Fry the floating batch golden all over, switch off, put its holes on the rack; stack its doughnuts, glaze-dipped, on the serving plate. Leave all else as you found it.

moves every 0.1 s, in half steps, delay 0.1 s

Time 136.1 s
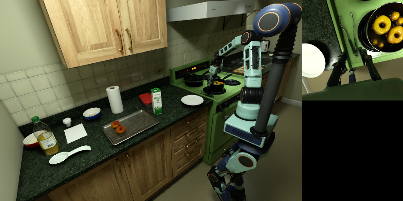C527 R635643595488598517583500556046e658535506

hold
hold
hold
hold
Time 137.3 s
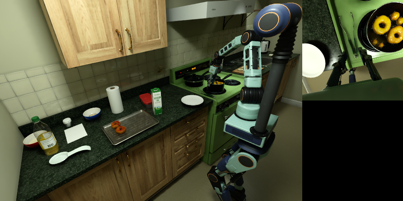C527 R635643595488598517583500556046e658535506

hold
hold
hold
hold
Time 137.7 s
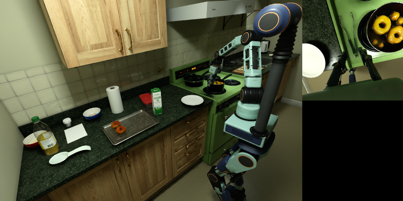C527 R635643595488598517583500556046e658535506

hold
hold
hold
hold
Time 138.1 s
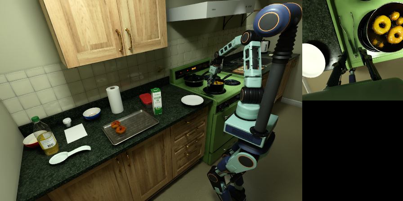C527 R635643595488598517583500556046e658535506

hold
hold
hold
hold
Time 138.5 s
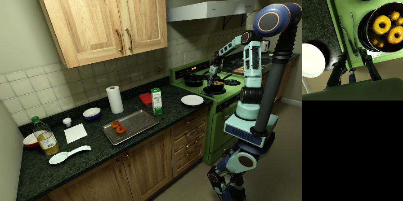C527 R635643595488598517583500556046e658535506

hold
hold
hold
hold
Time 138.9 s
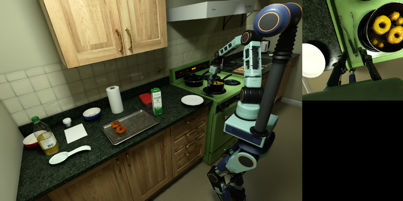C527 R635643595488598517583500556046e658535506

hold
hold
hold
hold
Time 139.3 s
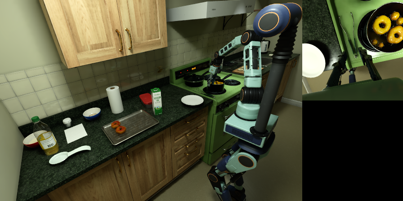C527 R635643595488598517583500556046e658535506

hold
hold
hold
hold
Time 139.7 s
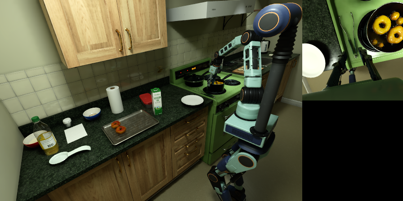C527 R635643595488598517583500556046e658535506

hold
hold
hold
hold
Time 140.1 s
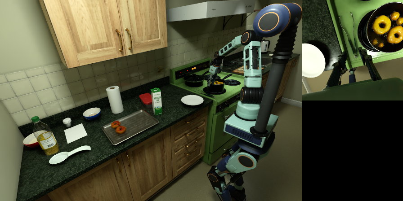C527 R635643595488598517583500556046e658535506

hold
hold
hold
hold
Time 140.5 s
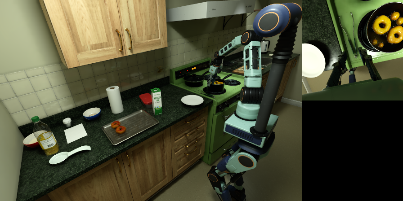C527 R635643595488598517583500556046e658535506

hold
hold
hold
hold
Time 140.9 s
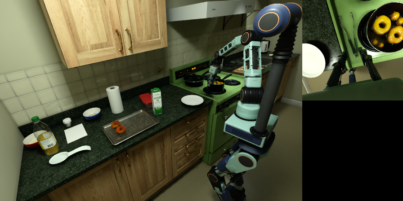C527 R635643595488598517583500556046e658535506

hold
hold
hold
hold
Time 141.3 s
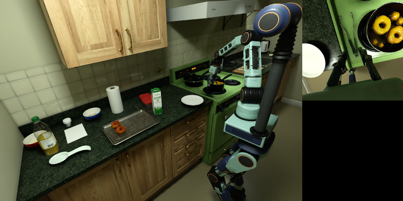C527 R635643595488598517583500556046e658535506

hold
hold
hold
hold
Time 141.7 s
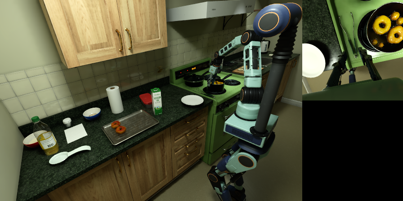C527 R635643595488598517583500556046e658535506

hold
hold
hold
hold
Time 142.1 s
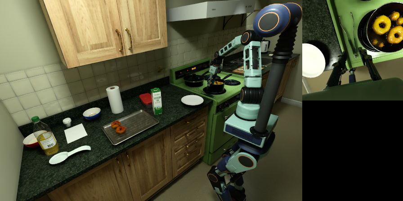C527 R635643595488598517583500556046e658535506

hold
hold
hold
hold
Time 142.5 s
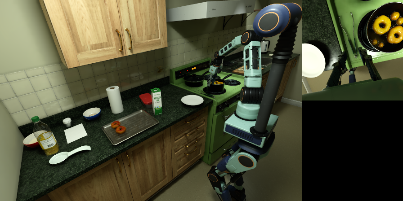C527 R635643595488598517583500556046e658535506

hold
hold
hold
hold
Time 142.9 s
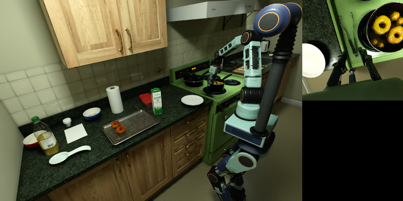C527 R635643595488598517583500556046e658535506

hold
hold
hold
hold
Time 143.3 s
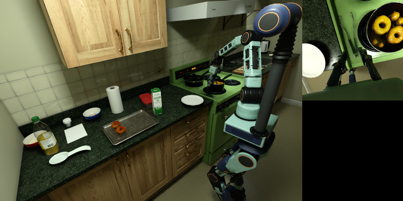C527 R635643595488598517583500556046e658535506

hold
hold
hold
hold
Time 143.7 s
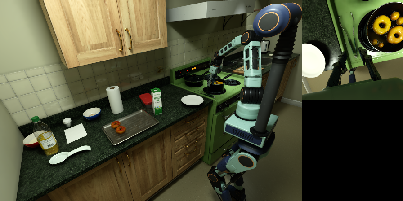C527 R635643595488598517583500556046e658535506

hold
hold
hold
hold
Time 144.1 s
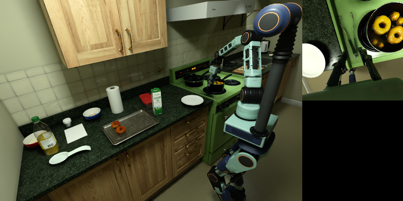C527 R635643595488598517583500556046e658535506

hold
hold
hold
hold
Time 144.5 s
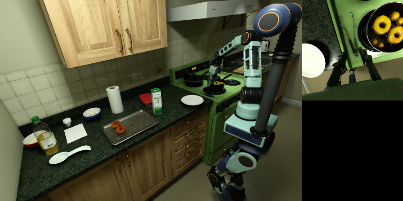C527 R635643595488598517583500556046e658535506

hold
hold
hold
hold
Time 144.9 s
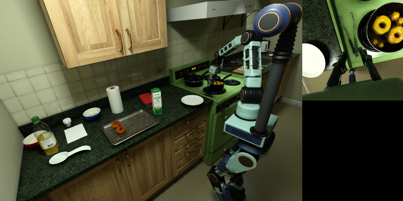C527 R635643595488598517583500556046e658535506

hold
hold
hold
hold
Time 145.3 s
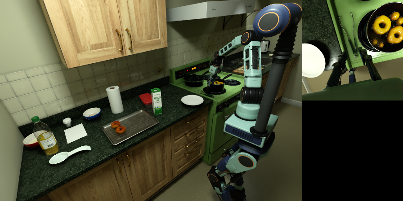C527 R635643595488598517583500556046e658535506

hold
hold
hold
hold
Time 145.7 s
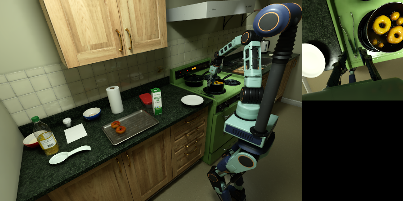C527 R635643595488598517583500556046e658535506

hold
hold
hold
hold
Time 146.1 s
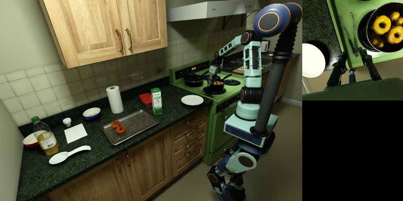C527 R635643595488598517583500556046e658535506

hold
hold
hold
hold
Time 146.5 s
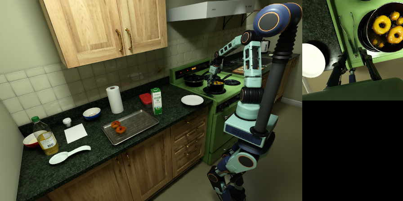C527 R635643595488598517583500556046e658535506

hold
hold
hold
hold
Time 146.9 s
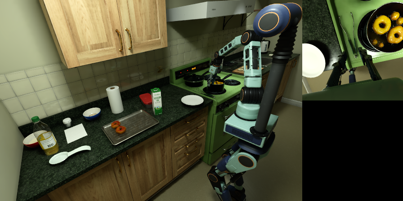C527 R635643595488598517583500556046e658535506

hold
hold
hold
hold
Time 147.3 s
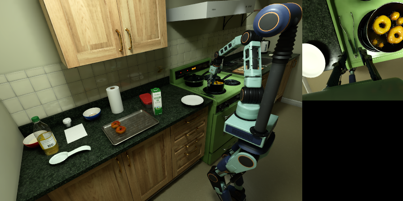C527 R635643595488598517583500556046e658535506

hold
hold
hold
hold
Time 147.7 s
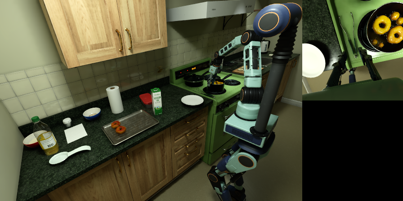C527 R635643595488598517583500556046e658535506

hold
hold
hold
hold
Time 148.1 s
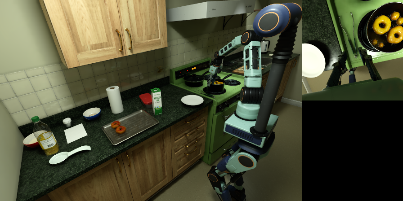C527 R635643595488598517583500556046e658535506

hold
hold
hold
hold
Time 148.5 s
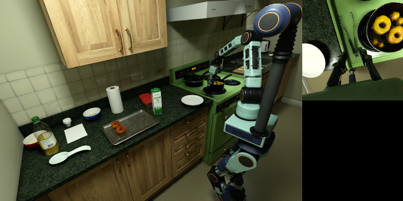C527 R635643595488598517583500556046e658535506

hold
hold
hold
hold
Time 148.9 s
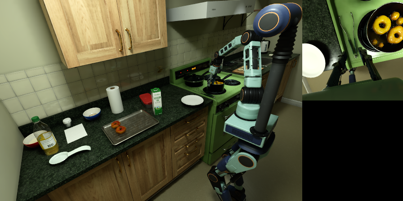C527 R635643595488598517583500556046e658535506

hold
hold
hold
hold
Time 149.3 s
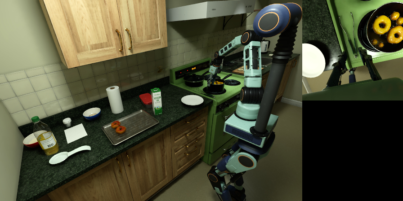C527 R635643595488598517583500556046e658535506

hold
hold
hold
hold
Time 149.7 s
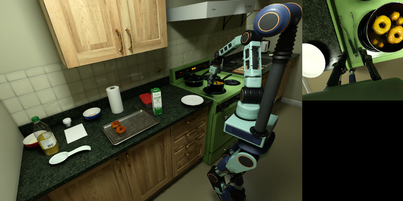C527 R635643595488598517583500556046e658535506

hold
hold
hold
hold
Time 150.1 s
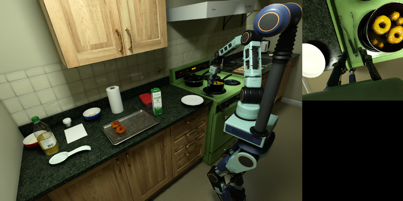C527 R635643595488598517583500556046e658535506

hold
hold
hold
hold
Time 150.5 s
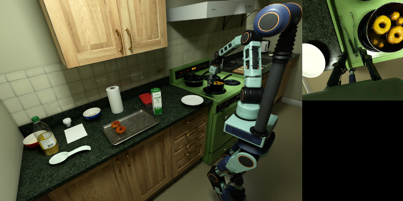C527 R635643595488598517583500556046e658535506

hold
hold
hold
hold
